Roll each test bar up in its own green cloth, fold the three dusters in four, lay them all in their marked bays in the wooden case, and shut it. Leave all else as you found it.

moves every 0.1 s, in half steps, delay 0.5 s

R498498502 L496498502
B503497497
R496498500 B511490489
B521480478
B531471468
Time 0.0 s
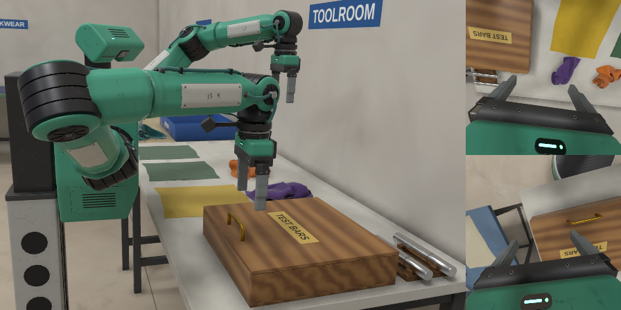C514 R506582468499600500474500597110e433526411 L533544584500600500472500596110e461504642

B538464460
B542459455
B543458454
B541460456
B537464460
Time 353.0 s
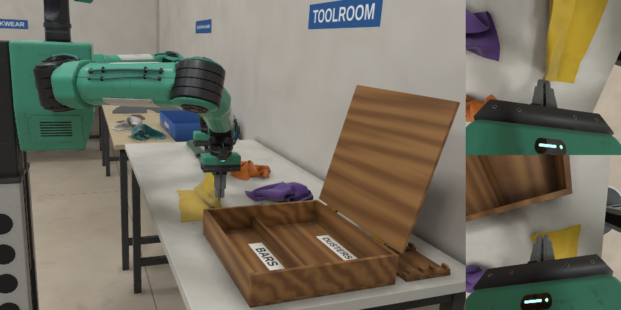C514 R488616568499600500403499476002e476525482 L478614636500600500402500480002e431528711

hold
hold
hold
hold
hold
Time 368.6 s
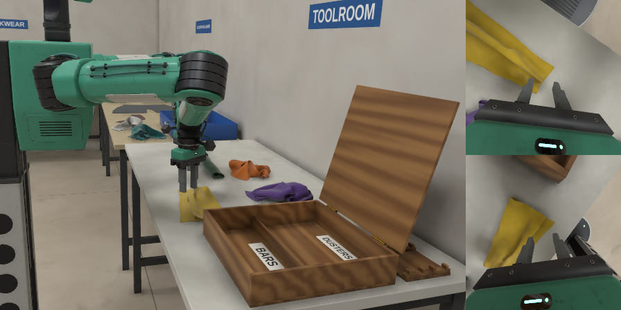C514 R464614571499600500446499416040e478522487 L457616633500600500443500582040e427529716

R494528501500466500500 L494516497500510498500
R494528501500468500500 L496504498
R494526499500472498500e505508516 L498498500500500500500
R494522499500474498500
R496516500500478500500
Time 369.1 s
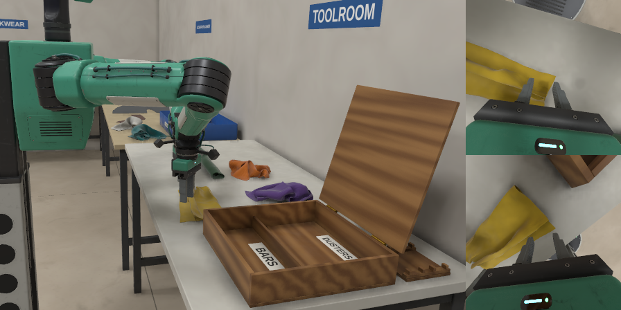C514 R463621571500600500472500404040e479526488 L454629631499600500466500594040e429536713

R496512500500484500500
hold
R498500500500498500500
hold
R498498500
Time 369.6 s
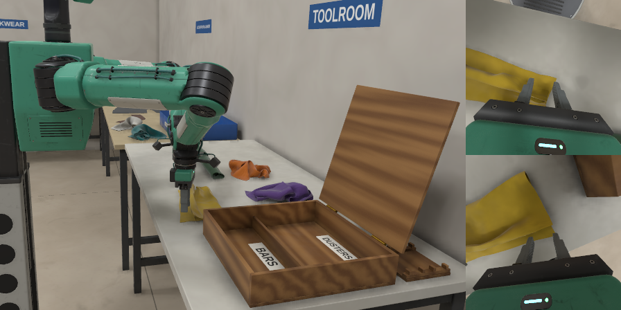C514 R462629571500600500499500400040e481528492 L453630631500600500468500595040e429538713

hold
R498502500 L498502500e502494500
R498508500 L498508500
R498512500 L498510500
R498512500 L498512500
R498512500 L498514500
R496512500 L498514500
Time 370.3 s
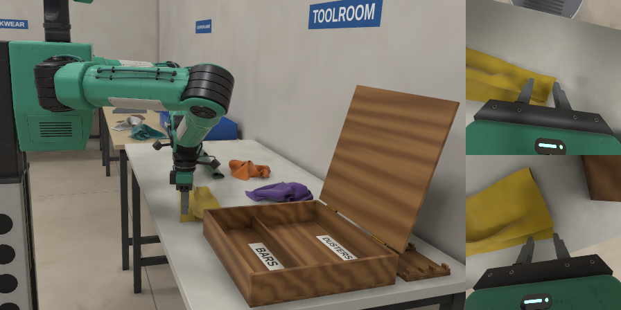C514 R462630571500600500505500400040e481529492 L453630631500600500468500595040e429538713

R496510500 L498510500
R498508500 L498506500
L498504500
hold
hold
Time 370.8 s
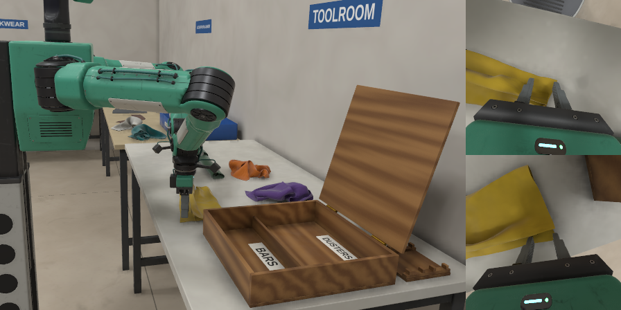C514 R462633571500600500505500400040e481531493 L453633631500600500468500595040e430539712

hold
R498506498 L498506500
R498514498 L498514500
R498512500
L498506500
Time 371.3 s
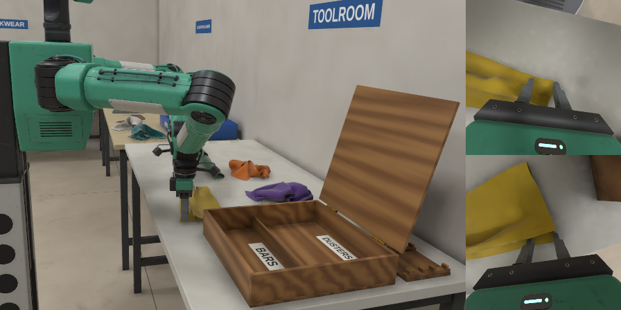C514 R461635571500600500505500400040e482532493 L453635631500600500468500595040e430540712

hold
hold
R498506500500500500497 L498506500500500500497
hold
hold
hold
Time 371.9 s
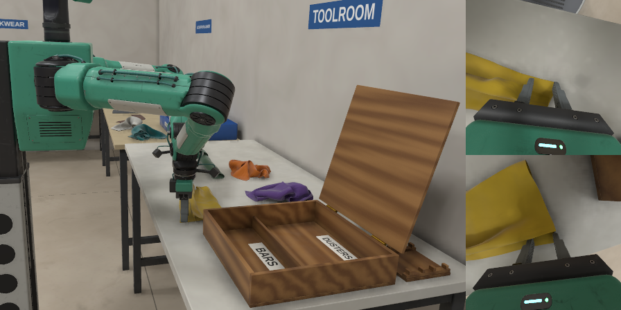C514 R461636571500600500505500400040e482533494 L453637631500600500468500595040e430541712

R498506500500500500495 L498506500500500500495
hold
R500506500 L498506500
hold
R498506500500500500495 L498506498500500500494
R498506502
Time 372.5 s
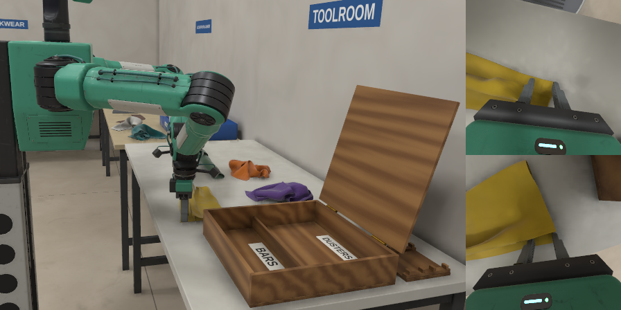C514 R461636571500600500505500400037e482533494 L453637631500600500468500595037e430541712

R498506504500500500494 L500506496500500500496
R499506506 L499506494
R499506506500500500495 L501506492500500502494
R499506508 L501506492
R497506508498500500495 L501506492500500500496
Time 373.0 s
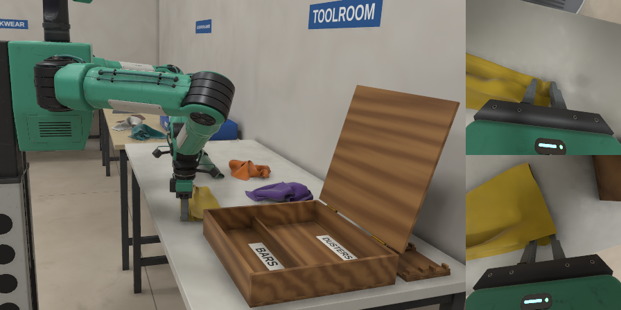C514 R461636571500600500505500400029e482533494 L453637631500600500468500595027e431541711

R497506510 L501506492
R497506510500500500495 L501506492500500500495
R499506510 L501506492
R499506508500500500497 L501506492500500500497
R499506508 L501506492
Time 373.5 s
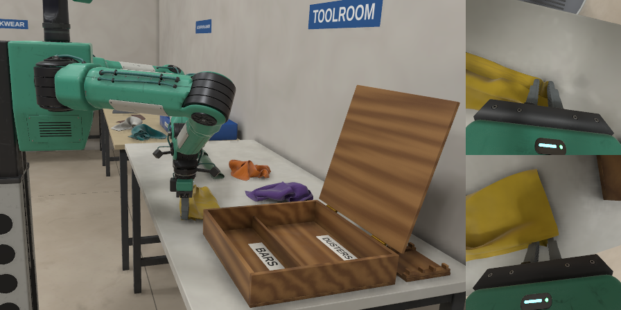C514 R461636573500600500505500400014e482534495 L454637629500600500468499595014e432542710

R499508506 L501506494
R499506506 L499506494
hold
R498508504
hold
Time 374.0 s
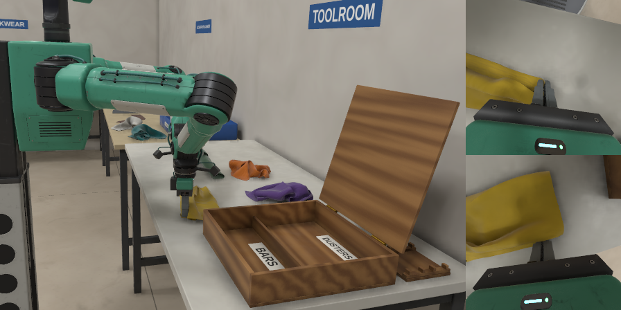C514 R461636575500600499505499400003e483534498 L455637627500600501468499595003e433542708

hold
hold
R500494502502502500500 L500492498498498500500
R500482502502504500500 L500480498498496500500
R502466502500506500500e500476498 L500464498500494500500e496494504
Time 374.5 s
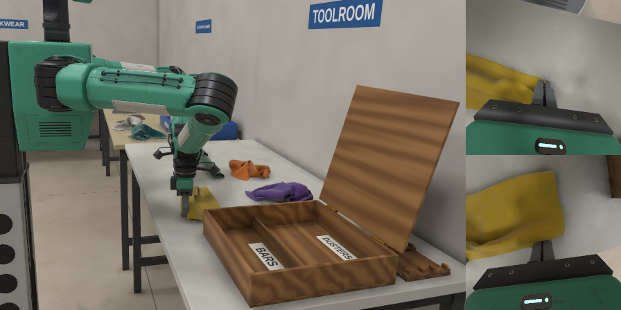C514 R461636576500600499505499400002e484534499 L455637626500600501468499595003e434542707

R500456502500508500500 L500456500500492500500e500472502
R500452504500508500500 L500452500500490500500e500464504
R502450504500510500500 L502450500500490500500
R508446503502512500500 L504446500498488500500
R512446505504514502500 L508444503496486498500
R519440506506518501500 L514440505494480499500
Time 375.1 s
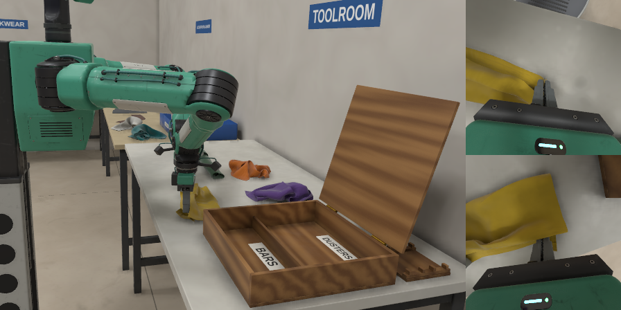C514 R462631577499600500501500400002e483532498 L455632625499600500465500594003e433541708

R523434508506520503500 L519436506492478501500
R529430507506522503500e486466475 L523432506492476501500
R531430509506524503500e486464479 L525430508492472501500
R533430509508524503500 L527428508492472499500
R533430509508524503500 L527430508492472499500
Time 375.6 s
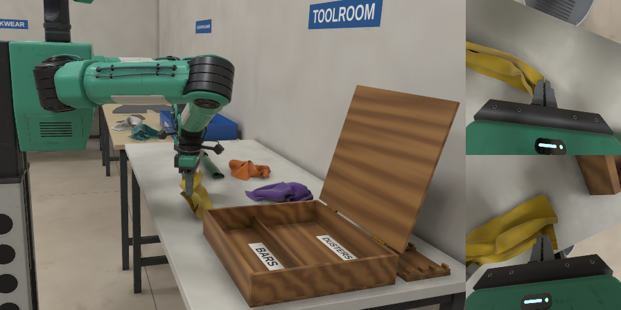C514 R465618578499600502490502401002e481524494 L457618626500600498454502589003e432532711

R531432509508524503500 L527432508492474501500e485470513
R529434509506522503500 L527436508492474501500
R529436509507522505500 L525438508492474501500
R529438507505522506500 L525438508492476501500
R529436507505522506500e492478497 L525436508492476503500
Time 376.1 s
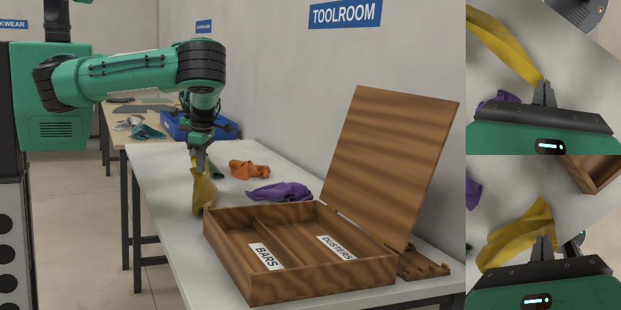C514 R473599580497600509469508405002e477516487 L465599628502600491434508575003e427525716

R527436508505522506500e492474499 L527436508492476503500
R527434510507524505500 L527434508492476503500
R529436509507522505500 L525436508492476503500
R529440507505522506500 L525440506492476503500e498478496
R527442508505520506500 L525444506494478503500e499476494
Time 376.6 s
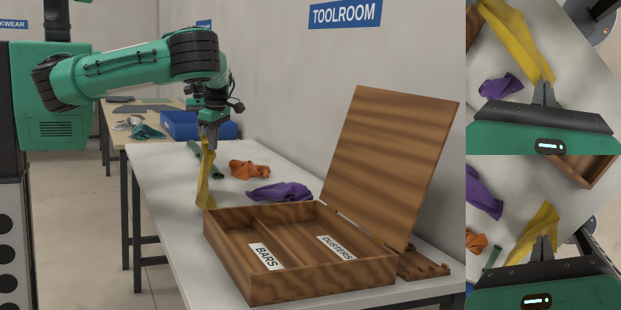C514 R482582582495599515449511415002e474510483 L472582630504599484418512556003e423518718

R523448506505518506500 L523448506494480503500e499478494
R519456506504516504500 L519454506494482503500
R514462505502514504500 L514462505496486502500
R512470503502510502500 L510472503498490500500
R506484501502506500500 L504484502498494500500
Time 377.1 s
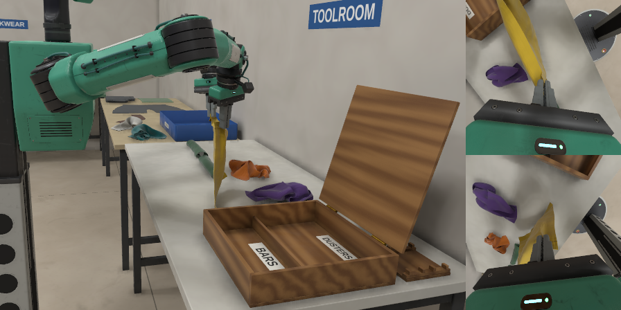C514 R490565584494597521432511428002e472505482 L480565632505597478407513535003e421512719

L500494502
hold
hold
hold
hold
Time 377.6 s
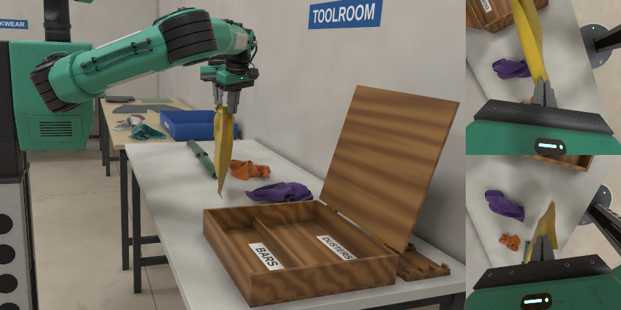C514 R495555586493597525423511437002e471501483 L485556633506597475403512522003e421507718

hold
hold
hold
hold
hold
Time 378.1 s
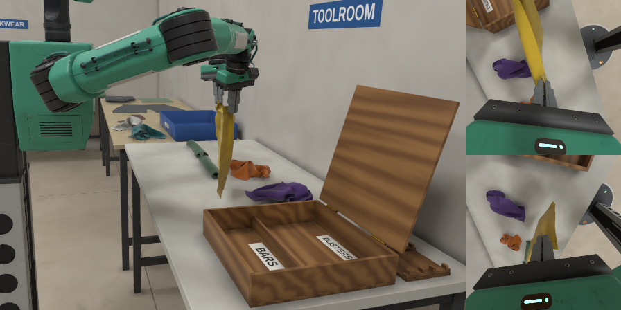C514 R495555586494597525423511438002e471501482 L485555633506597475403512522003e421507718

hold
hold
hold
hold
hold
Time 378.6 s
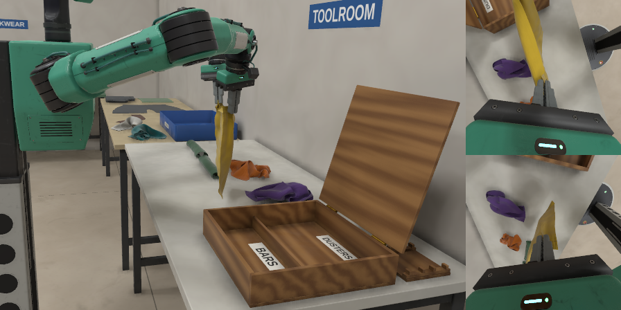C514 R495555586494597525423511438002e471501482 L485555633506597475403512522003e421507718

hold
hold
hold
R508500503498494498500 L508500503504506500500
R521504508494486497500 L521504506506512497500
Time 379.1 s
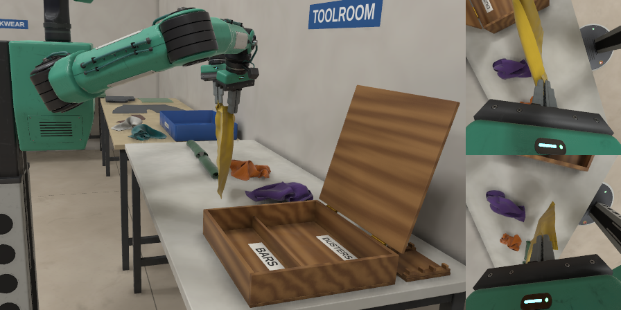C514 R495555586494597525423511438002e471501482 L485555633506597475403512522003e421507718

R531508509493480495500e515496535 L531508507508516497500
R535508509493478493500 L535510509510520497500
R529508507493480493500 L529510507510520497500
R516510505493480493500 L516510505510518497500
R504512502495482490500 L504512504508516495500
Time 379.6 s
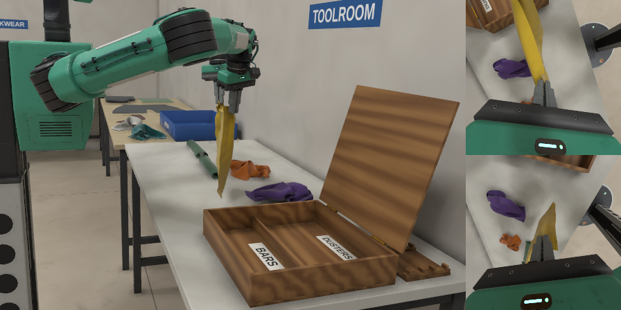C514 R497556586494597524425511435002e472501483 L486556634506597476404512525003e421507717

R494516501497486488500 L494516499507514491500
R484520497499490488500 L484520497507512489500
R480524496499490490500 L480522496505510491500
R475526494499490490500 L475524494505510491500
R473528492499492490500 L473528494505508493500
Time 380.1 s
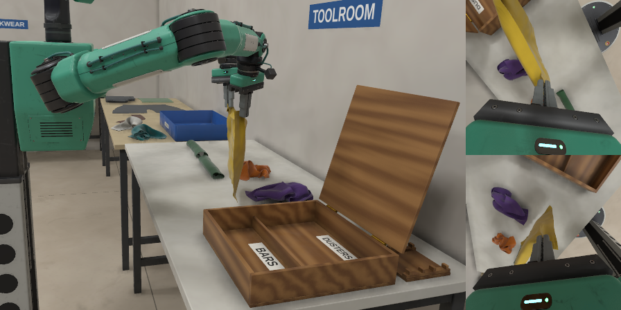C514 R504559588495598517439511421002e475501490 L494559635504599483410511542003e426508712

R469528493499494490500e497502490 L467528493505506493500e495502507
R463528491497494490500e497500492 L463530491505506491500e494500505
R457528490497494490500e497502492 L457530490507506491500
R451532488499496490500e497508492 L451534488505504493500
R449536489499496492500e497508490 L449534487505504493500
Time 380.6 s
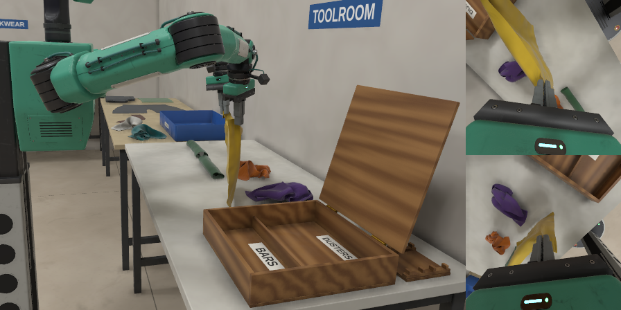C514 R500565587504599516449515415002e475503489 L490565634511599488416515552003e425509714

R447538487499496494500 L447536487503504494500
R447538487500500496500 L447538489502500498500
R445542487500504500500 L445542487500496500500
R445544487 L442546485
R445546487500504500500 L443546487500496500500
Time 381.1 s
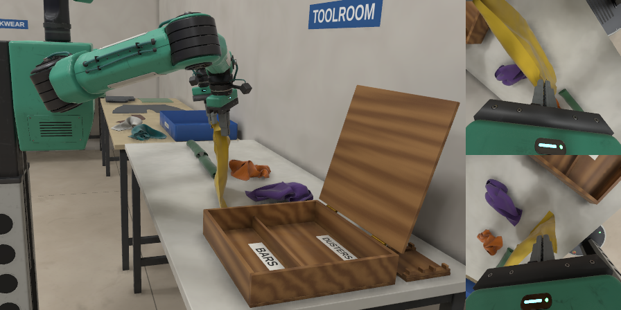C514 R490574584512598515455519413002e473503485 L479574631517598493420518557003e424509716

R445548487500504500500e507514505 L447546487498496500500
R447546489500504502500e509516505 L449546487498496502500
R451544488499504506500 L451546488499494506500
R455546488499506510500 L453546490497494508500
R457548488497506512500 L455548490497494510500
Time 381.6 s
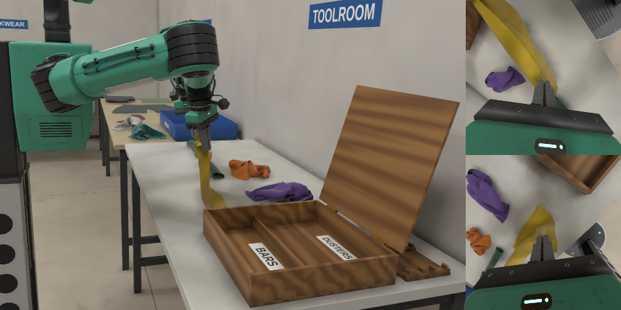C514 R475585581514598515454519413002e473507483 L465586628519598494419519556003e423513717

R457548490497506514500 L457546490495494514500e508528495
R459544492497506514500 L459544490495494514500
R461540491497508514500 L463540491495494514500
R467534493497506512500 L469532493497494512500
R475524494497504508500 L477524494497494508500
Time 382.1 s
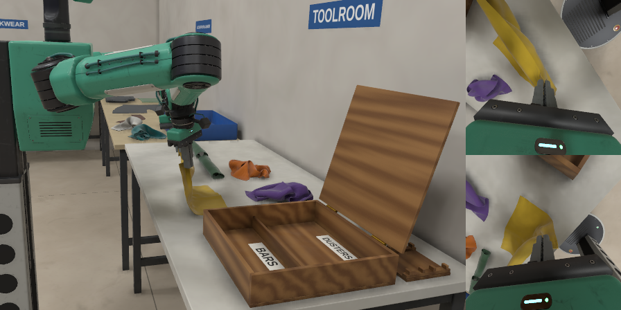C514 R463598577509599514449517416002e475513484 L452598625515599493416516552003e425520717

R488512497498502504500 L486512497
R494502499
L496498500
hold
hold
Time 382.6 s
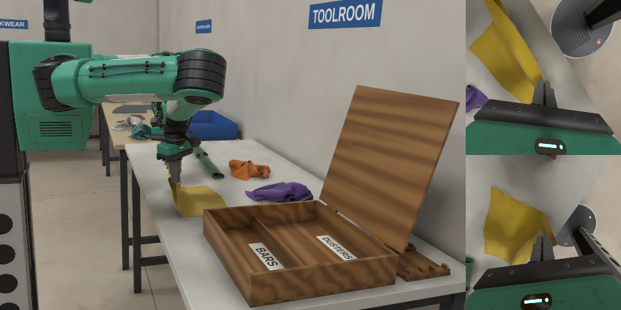C514 R453609575498599511443507418002e477521485 L443609622504599491412508546003e427528716

hold
R503492506500506502500 L502492504498494502500
R509486509501510506500 L505486508496488504500
R513480513501514508500 L507480511495484507500
R515478515503516508500e498484498 L509478513495482509500
R518476518503518508500e498486504 L511476515495480509500
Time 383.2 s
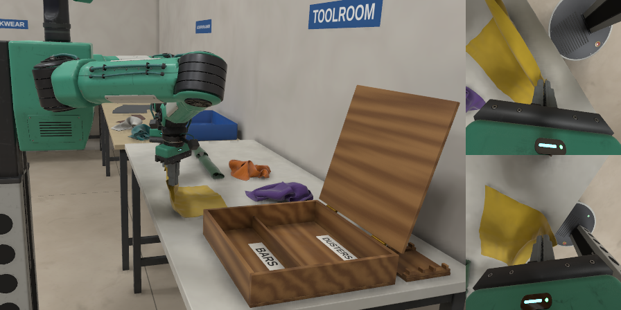C514 R452610574497599510442507419002e478522485 L442610622503599490411507545003e427530716

R520478518503520510500 L512478517495478507500
R520482518501520510500 L513484515493478507500
R522486518501520510500 L515488515493476509500
R522494518501520512500 L516494517495476512500
R524500518499520514500 L520500516495478514500
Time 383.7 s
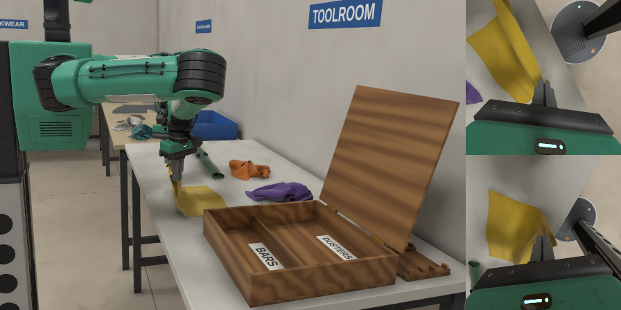C514 R455607577493599511434504425002e477520485 L444607624499599487407504535003e424529719

R528504518497520514500 L524504516495478514500e494504505
R530506519497522516500 L526504518495476514500
R532506521497522516500 L528506520495476516500
R532508519497522514500 L528508520495476516500
R532510519497522514500 L528510518495476514500
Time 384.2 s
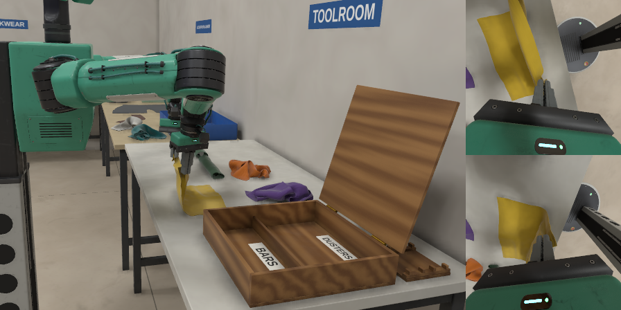C514 R461603582486598515421498438002e477520486 L448603628494598480401497515003e418529724

R532512517497522516500 L527512516495478514500
R531516515495520516500e510516525 L529516513498480518500
R531522513492516519500e513516531 L529522511498482520500
R533530515492516521500 L529532513498482522500
R533538515492518521500 L529538513498482522500
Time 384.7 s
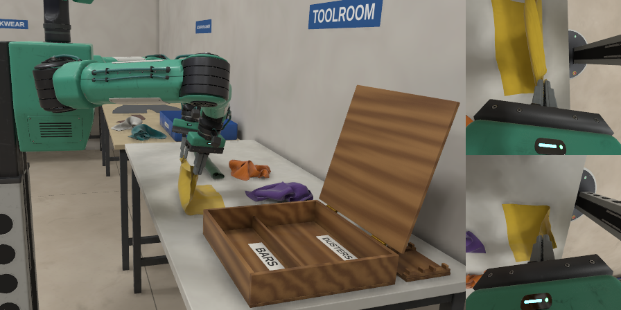C514 R470605587474595516412484455002e480524490 L455605633485595474402483493003e417532726

R529542513492516519500 L527542512498484520500
R527540512491514517500 L525538510498486518500
R523532508493512515500 L519532508499488516500
R517524507495510510500 L513524507501490512500
R508512503 L506512501
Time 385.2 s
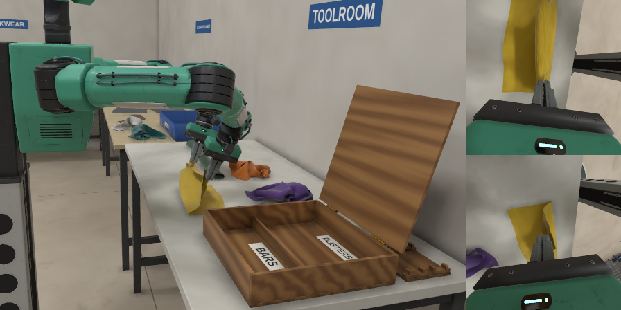C514 R479611592461591516410466473002e483529497 L464611637474591467409465476003e419538724

Le507502491
L498498500500500500500
hold
hold
hold
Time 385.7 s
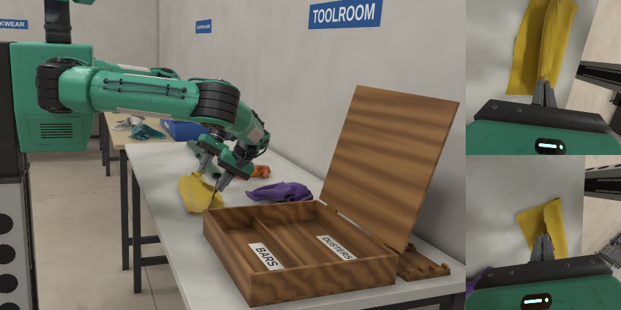C514 R487620595449585515414451487002e485538504 L470621640464585462420451466003e423545720

hold
L498496498
hold
hold
L500498500
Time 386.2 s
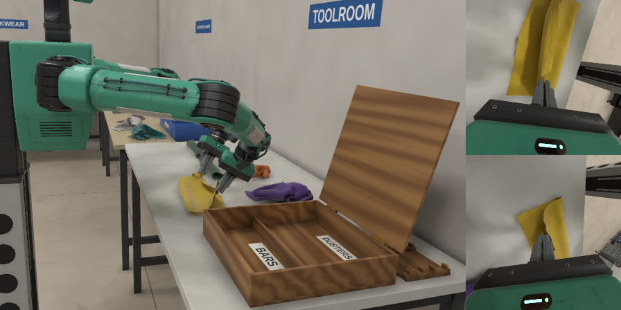C514 R487621595449585515414451487002e485538505 L470621640463585462421450465003e423545719

hold
hold
R500504500498500500500 L502506502
R504512502 L506512503500502500500
R506518503498500500500 L512516505502504500500
R508520503498500500500 L515518507502504500500
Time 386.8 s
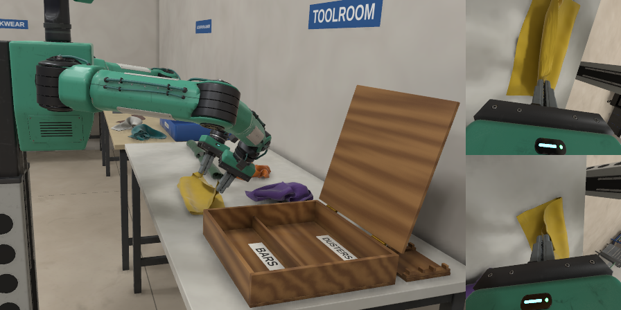C514 R487621595449585515414451487002e485538505 L470621640463585462421450465003e423545719

R508520501496498498500 L512522505502506500500
R506522501 L512522505502504498500
R504522504498498496500e504508524 L513524507504504496500
R502524504497498494500 L510524505504504496500
R502520502497498494500 L509522505504504496500
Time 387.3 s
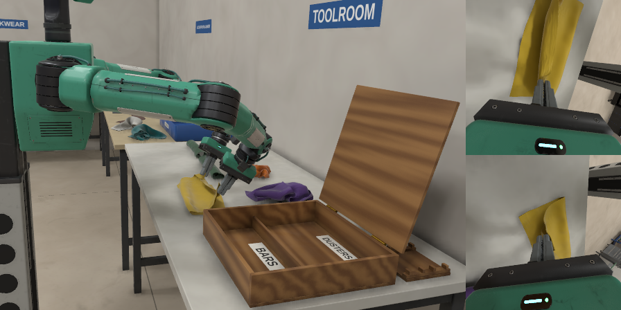C514 R488623595449585514414451488002e485540507 L472623641463585463420450466003e424546717

R502518500497498494509 L507516505504504496509
R502510500 L506508503504502496500
R502500502500500496511 L504502502502500496518
R502496502 L504496500502500498500
R504494502500500496512 L502494500502500498512
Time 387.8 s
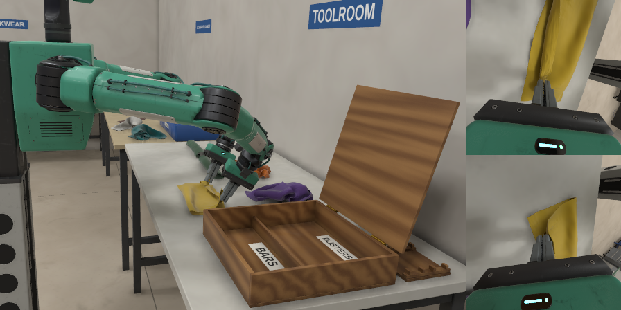C514 R490630596451586511413452488002e486542511 L476630642463586466418452469003e427549714

R504494500 L504494502502500496500
R506492501502500496500 L506494501
R514488503501500494500 L512488503504500496500
R521484506499500490504 L518484504505500493504e511482491
R529478507497500488500 L527478506509498489500
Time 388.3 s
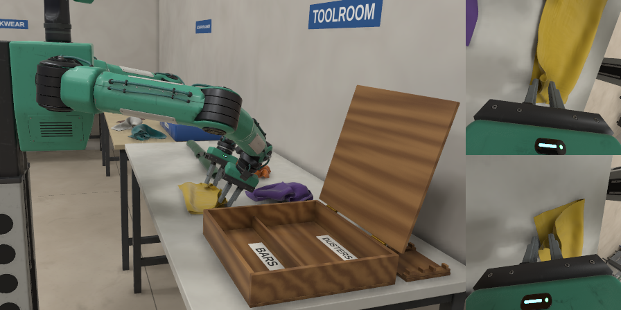C514 R491632597454588510411455487022e486542513 L478632643465588469416456469022e428550713

R533474509497502486500e504472518 L531474507511498487500
R529470507496502482500e503466516 L529470507511498487500
R521468506494502480500 L523470508513496489500
R507468505495508484500 L515468507511488493500
R492466505497516488503 L509466507510482497503
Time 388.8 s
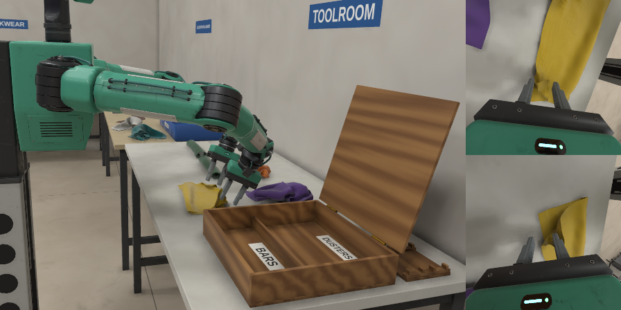C514 R495630598459591510409460487038e486540513 L481630644468590472414460468038e429547712

R480462506497524488500 L505460510508478499500
R473458508497526486500 L503458510508476499500
R465456511495528484500e496450504 L503456514510474499500
R459454512495530484500e495444509 L501456514510472499500
R455456514495530484500e493444515 L499456514510470499500
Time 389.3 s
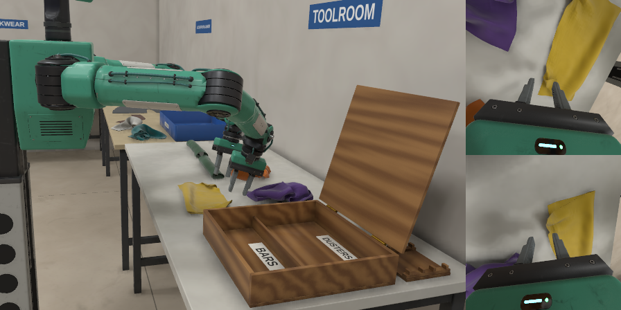C514 R501623600473596507404473492038e487531515 L489623646479596480413472460038e431539711

R453458514495530484500 L499458514510470499500
R453464514495532484500 L499464514510472499500
R453468516495532484500 L499468512512470499500
R455478518495530484500 L499478508512470501500
R457486518497530486500 L499486506510472501500
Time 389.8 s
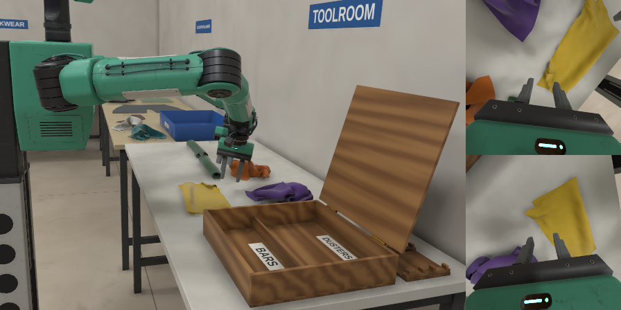C514 R494612602488599508402486517041e486519514 L490612649483597484424477439041e429531714

R460494522499532492500 L498492502508472501500
R458496528502532496500e498486544 L496496498506468503500
R455498534506534497500e496490551 L491500495506466503500
R453500538506536497500 L490500495506466503500
R454502542506536499500 L485500493507466505500
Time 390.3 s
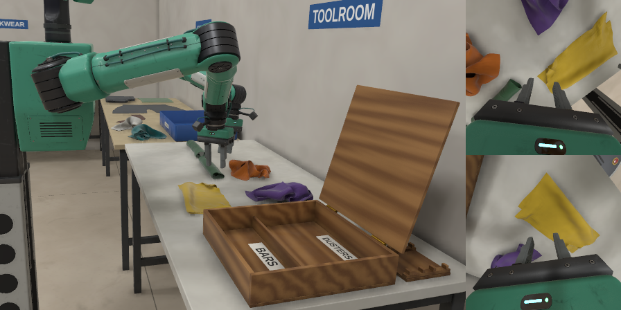C514 R482603606505600504410502544041e484505521 L491604653488599490444485418041e427524715

R452500546506536499500 L485500491507464505500e507488489
R454500548508536497500 L485500489507464505500e507488489
R454500548508534497500 L483500489506466503500
R456502546506532497500 L483502489506468503500
R460502544504530498500e487502559 L485500491506470503500
